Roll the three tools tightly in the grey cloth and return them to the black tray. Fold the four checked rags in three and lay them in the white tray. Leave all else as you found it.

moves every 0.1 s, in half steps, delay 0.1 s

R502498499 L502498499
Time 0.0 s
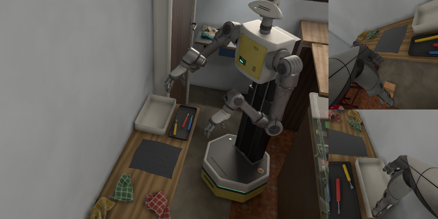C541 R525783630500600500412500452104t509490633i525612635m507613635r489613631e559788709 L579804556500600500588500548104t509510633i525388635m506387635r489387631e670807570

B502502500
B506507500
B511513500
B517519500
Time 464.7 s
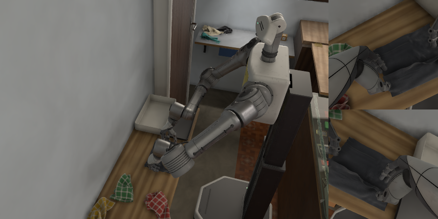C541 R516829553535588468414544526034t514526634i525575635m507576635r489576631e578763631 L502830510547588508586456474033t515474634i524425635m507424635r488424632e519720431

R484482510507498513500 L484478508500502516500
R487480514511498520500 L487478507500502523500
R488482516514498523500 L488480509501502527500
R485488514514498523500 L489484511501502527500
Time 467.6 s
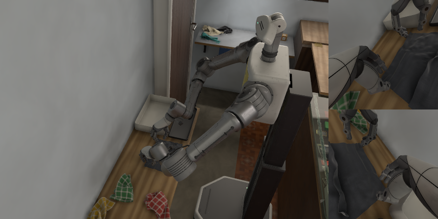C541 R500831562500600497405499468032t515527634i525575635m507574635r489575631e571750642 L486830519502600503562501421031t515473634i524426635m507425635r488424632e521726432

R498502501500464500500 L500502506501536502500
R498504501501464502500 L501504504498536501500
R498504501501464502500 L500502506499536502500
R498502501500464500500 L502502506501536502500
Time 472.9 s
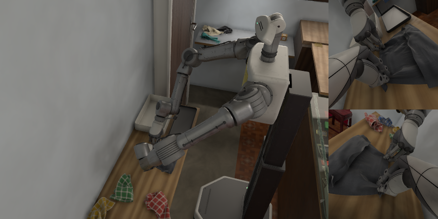C541 R495836558499600498455498411000t517542635i526553635m506552636r489551632e548727630 L485836527501600502489502401000t517458635i526445635m507447636r488449632e512726449

R491490504t503524490 L493490504t502478492
R487492506t503524490 L487492506t502478492
R485492506t503524490 L485492506t502478492
R483494507t503524491 L485492506t502478491
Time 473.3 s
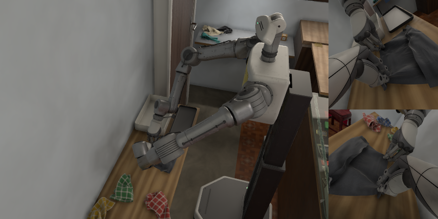C541 R492834558499600498455498411000t517542635i526553635m506551636r489551632e547725629 L482834527500600502489502401000t517458635i526445635m507447636r488449632e511724450

R485494506t503525491 L487494506t502478491
R491494504t503525491 L491496504t502478491
R495496503t503524490 L495496503t502478491
R499498502t503524490 Lt502478491
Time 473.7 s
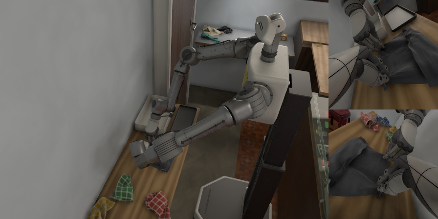C541 R489833559499600498455498411000t517542635i526553635m506552636r489551632e545722627 L479833528501600502489502401000t517458635i526445635m507446636r488449632e510724452

Rt503524490 Lt502478491
Rt503524490 Lt502478491
Rt503524490 Lt502478491
Rt503524491 Lt502478491
Rt503524491 Lt502478491
R506492500501500502500t503524491 L504492499501502504500t502478491
R510482499502500506500t503524490 L508482498502502508500t502478491
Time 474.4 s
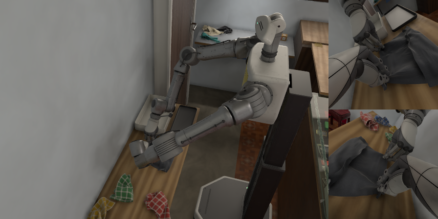C541 R488833559499600498455498411000t517542635i526553635m506552636r489551632e544722626 L479833528500600502489502401000t517458635i526445635m507446636r488449632e510724452

R516474498503500510500t503524490 L514472498503500510500t502478491
R518468499504500514500t503524490 L518466497503500512500t502478491
R520468499504498514500t503524491 L520466497504500514500t502478491
R520468497504500514500t503524491 L520468497504500514500t502478491
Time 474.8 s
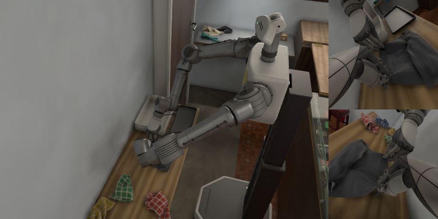C541 R491826559490599501456497410000t517542635i526553635m506552636r489551632e550724636 L481826527491599504488503401000t517457635i526445635m507446636r488449632e511719444

R519472495503500512500t503524491 L521472494503500512500t502478491
R520474497503500512500t503524491 L521474494505500511500t502478491
R523476494503500512500t503524491e513506517 L524476496505500511500t502478491
R523474494503500512500t503524491e512504515 L525476493503500512500t502478491
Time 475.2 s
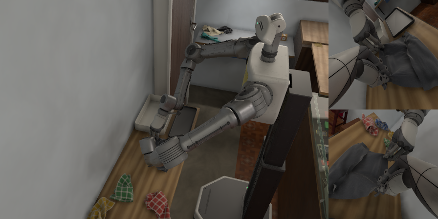C541 R494821558482598504456495410000t517542635i526553635m506552636r489551632e553726641 L485821526483598507488505401000t517457635i526445635m507446636r488449632e514717438

R526476495503500510500t503524490e517510516 L526476495503500510500t502478491
R528478497503500510500t503524490e519514516 L526476495503500510500t502478491
R530480494503498512500t503524490e516514514 L528480495503500512500t502478491
R529484492503500512500t503524491 L527482493503500512500t502478491
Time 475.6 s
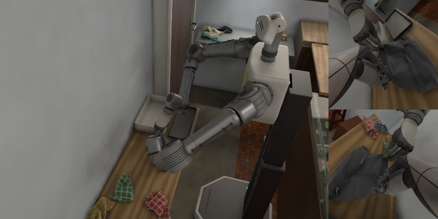C541 R499816557474596506456494410000t517542635i526553635m506552636r489551632e557728645 L489816525475596509488506401000t517457635i526445635m507446636r488449632e517715432

R529486492503500512500t503524491 L529486492503500510500t502478491
R531486492503500510500t503524491 L531486494504502509500t502478491
R531488492503500510500t503524491 L535488493505502511500t502478491
R533490493503500512500t503524490 L535488493503500512500t502478491
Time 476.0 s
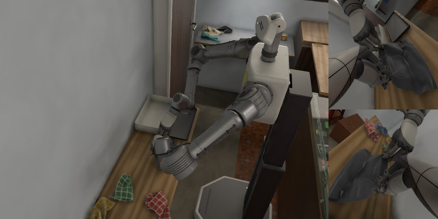C541 R505813555466594508457492410000t517542635i526553635m506552636r489551632e561732648 L495813523467594512487508401000t517457635i526445635m507446636r488449632e521716425

R535490493503500512500t503524490 L535490491503500512500t502478491
R537492492503500512500t503524490 L535490491503500512500t502478491
R537494490503500512500t503524491 L535494493503500512500t502478491
R537496490503500512500t503524491e514520498 L535496493503500512500t502478491e524514481
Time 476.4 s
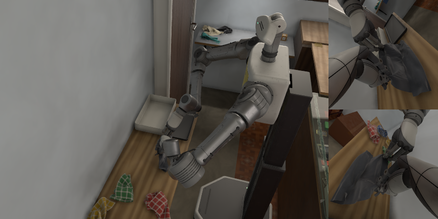C541 R513811553457590511457491410000t517543635i526553635m506552636r489551632e567738649 L503811521458590514486509401000t517457635i526445635m507446636r488449632e529720418

R537500490503500512500t503524491e515522496 L537500492503500512500t502478491
R537504492504500514500t503524491 L539504490504500514500t502478491
R539508492504500515500t503524490 L541508491504500515500t502478491
R541510489507498517500t503524490 L541510491504500515500t502478491
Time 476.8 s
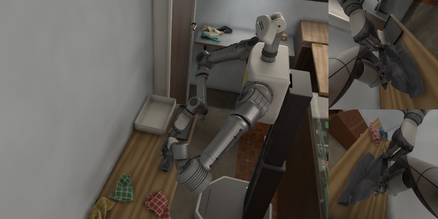C541 R519811551450586513458489410000t517543635i526553635m506552636r489551632e571743649 L510811519451585516485510402000t517457635i526445635m507446636r488449632e534723414

R541512489506498515500t503524490 L539512492504500515500t502478492
R537514490504500515500t503524491 L537514490504500515500t502478492
R530514494504500514500t503524491 L531514494506500513500t502479491
R524510496503500510500t503524491e514518492 L522510496503500510500t502479491
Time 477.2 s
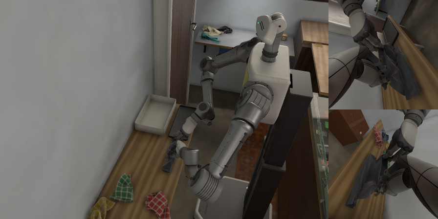C541 R527814548440579516460488409000t517543635i526553635m506552636r489551632e577752647 L517814517441579519484512402000t517457635i526445635m507446636r488449632e545731410

R514506498t503524490 L514506496502500506500t502479491
R506502500t503524490 Lt502479492
Rt503524490 Lt502479492
Rt503524491 Lt502479492
